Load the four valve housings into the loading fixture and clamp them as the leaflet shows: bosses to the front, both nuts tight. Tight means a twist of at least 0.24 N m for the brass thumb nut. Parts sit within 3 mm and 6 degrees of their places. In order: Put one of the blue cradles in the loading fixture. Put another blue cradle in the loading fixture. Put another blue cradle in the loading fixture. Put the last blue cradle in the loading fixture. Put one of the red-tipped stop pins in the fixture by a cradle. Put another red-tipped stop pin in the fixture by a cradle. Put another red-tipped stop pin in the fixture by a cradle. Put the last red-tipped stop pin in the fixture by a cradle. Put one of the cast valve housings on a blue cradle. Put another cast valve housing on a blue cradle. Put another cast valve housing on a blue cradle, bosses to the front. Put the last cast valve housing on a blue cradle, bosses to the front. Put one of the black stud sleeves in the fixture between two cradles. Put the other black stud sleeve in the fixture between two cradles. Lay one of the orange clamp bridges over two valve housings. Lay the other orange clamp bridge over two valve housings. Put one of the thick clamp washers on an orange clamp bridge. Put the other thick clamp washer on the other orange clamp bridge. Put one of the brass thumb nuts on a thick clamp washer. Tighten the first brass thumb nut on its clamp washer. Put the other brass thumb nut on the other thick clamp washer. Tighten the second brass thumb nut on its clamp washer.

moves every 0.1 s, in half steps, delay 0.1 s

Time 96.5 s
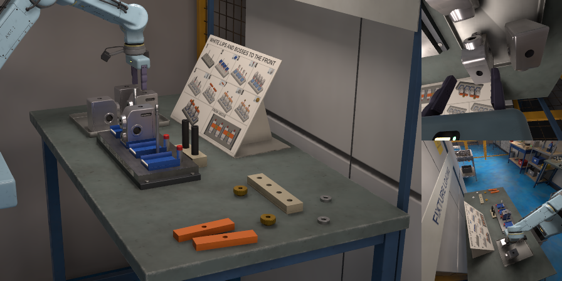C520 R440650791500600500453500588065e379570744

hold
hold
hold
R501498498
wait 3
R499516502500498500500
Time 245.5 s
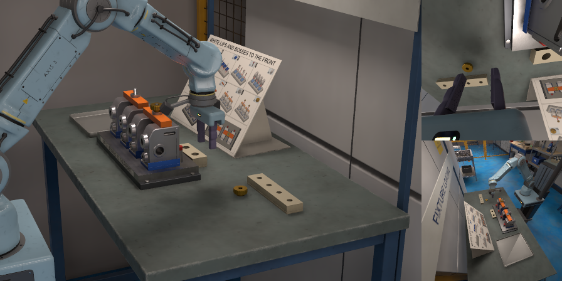C520 R496654660500600500436500577046e439562618

R526528478500412500500
R526528478500412500500
R526528476500412500500
R528528475500412500500
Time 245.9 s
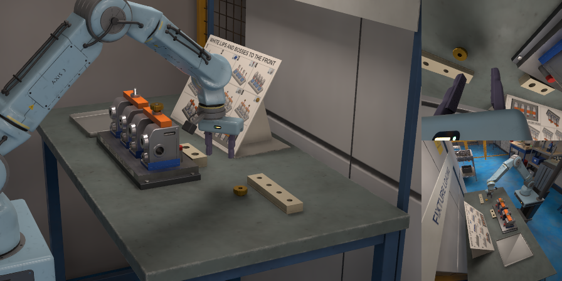C520 R502660655500600500402500521046e447566611

R529530473500412500500
R529530473500414500500
R531528474500418500500
R532526472501424498500
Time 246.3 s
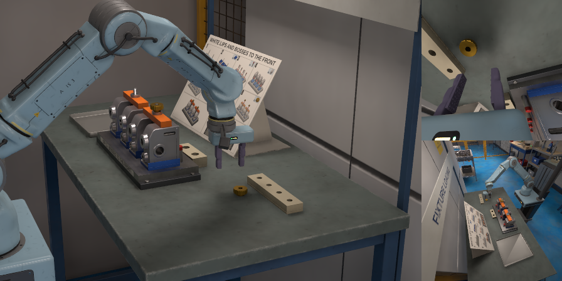C520 R509667649500600500414500450046e456572604

R528522475501438498500
R525516477498450499500
R518512485498466499500
R511508488500480500500
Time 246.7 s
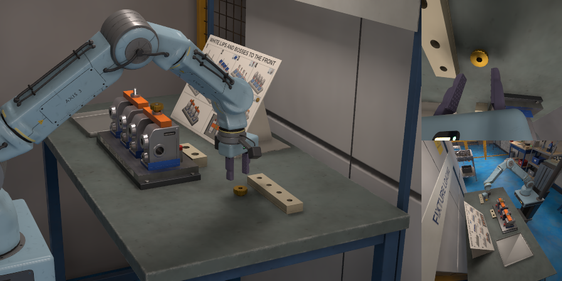C520 R514671644500600500438500422046e460576600

R506504494500490500500
hold
hold
hold
